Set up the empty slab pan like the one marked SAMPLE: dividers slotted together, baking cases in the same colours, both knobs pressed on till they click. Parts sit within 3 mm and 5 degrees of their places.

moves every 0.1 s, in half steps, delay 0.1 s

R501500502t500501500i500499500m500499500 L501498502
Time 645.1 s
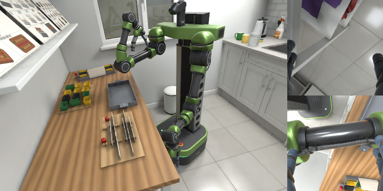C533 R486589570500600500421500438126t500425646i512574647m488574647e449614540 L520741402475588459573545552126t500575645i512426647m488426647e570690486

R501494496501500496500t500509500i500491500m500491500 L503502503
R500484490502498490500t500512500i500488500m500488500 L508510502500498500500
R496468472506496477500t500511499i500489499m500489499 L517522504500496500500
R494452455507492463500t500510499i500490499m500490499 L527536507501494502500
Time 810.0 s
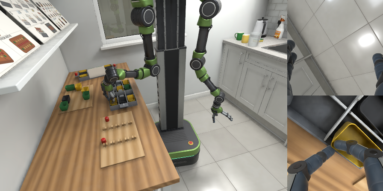C533 R422660495494600504584507447014t500491645i512507644m488537647e505625536 L650752516544587475425550543126t500575645i512426647m488426647e596625547

Ri500503501
Rt500498500i500504502
Rt500497500
hold
Rt500498500i500501501
Ri500501501
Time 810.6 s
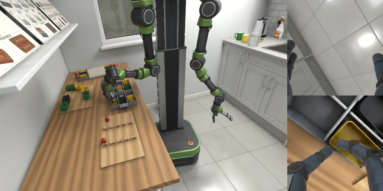C533 R422660495494600504584507447021t500487645i512512646m488537647e505625536 L650752516544587475425550543126t500575645i512426647m488426647e596625547

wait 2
R500482500
R496466501
R468448503
R435442505
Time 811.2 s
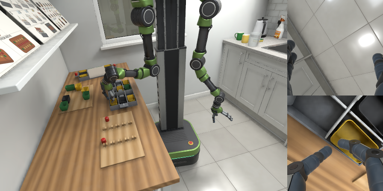C533 R421657495494600504584507447022t500486645i512513647m488537647e504625536 L650752516544587475425550543126t500575645i512426647m488426647e596625547

R393448507499498498500
R366460509
R349474511499498498500
R343482511499498498500
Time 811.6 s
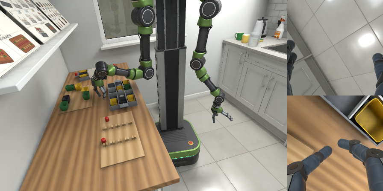C533 R404649495496600504585506447022t500486645i512513647m488537647e493625527 L650752516544587475425550543126t500575645i512426647m488426647e596625547

R341488511
R341490511498498500500
R343490511498500500500
R343490509498498500500
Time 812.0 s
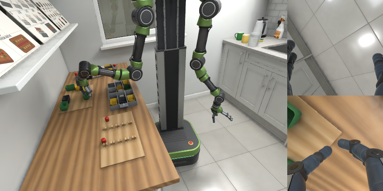C533 R378647497498600503585504448022t500486645i512513647m488537647e472622519 L650752516544586475425550543126t500575645i512426647m488426647e596625547

R343492509498498500500
R345494510498498500500
R347496510
R354500510496500499500
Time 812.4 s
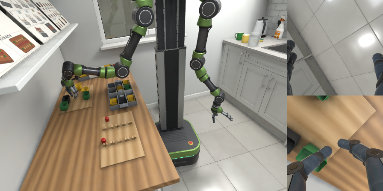C533 R349646499500600502586501449022t500486645i512513647m488537647e445608514 L650752516544586475425550543126t500575645i512426647m488426647e596625547

R364510508
R379520508
R412528505498498501500
R444532503
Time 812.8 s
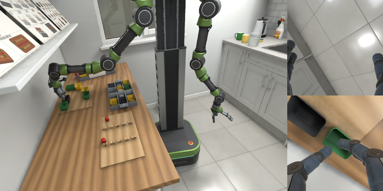C533 R329648500501600501586500449022t500486645i512513647m488537647e430595512 L650752516544586475425550543126t500575645i512426647m488426647e596625547

R475524500
hold
R500504500
hold
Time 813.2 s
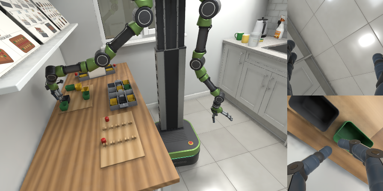C533 R324652500501600500586500449022t500486645i512513647m488537647e423586512 L650752516544586475425550543126t500575645i512426647m488426647e596625547

hold
hold
R504514499
R505530497500502500500
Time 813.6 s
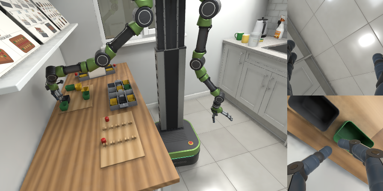C533 R324653500500600500586500449022t500486645i512513647m488537647e423586512 L650752516544586475425550543126t500575645i512426647m488426647e596625547

R505542497
R502542499
R502528500
R502514500
